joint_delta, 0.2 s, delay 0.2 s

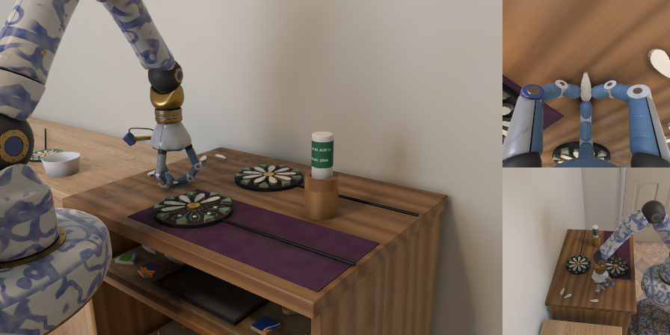R joints -8 29 5 114 -4 38 -3, 470 89 1, 0 0 -100, 95 32 0, 17, tips 0 -18 133, 14 9 133, -14 8 132. Torso joints 489. Base. Camera -233 -760 391, 72 62 -31, 65 -76 -3

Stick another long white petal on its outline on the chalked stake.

R500500500500500500500485t500504497i495496496m503498498 B500500500
